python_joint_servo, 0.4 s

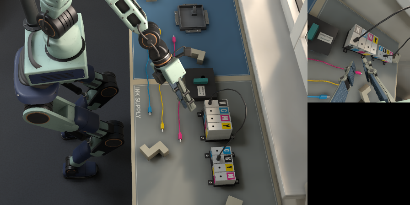R joints 44 11 7 128 -38 9 -31, 426 -331 115, 40 -40 -83, 38 -75 54, 25. Torso joints 246. Base. Camera 196 -1036 1275, 9 53 -84, 99 -16 0
arm.servo_j([0.765, 0.196, 0.120, 2.226, -0.665, 0.162, -0.547])
arm.gripper.move(0.025)
torso.move(0.246)
base.move(0.000, 0.000, 0.000)

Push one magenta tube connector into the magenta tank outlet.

arm.servo_j([0.332, 0.239, -0.249, 2.280, -1.551, 0.242, 0.169])
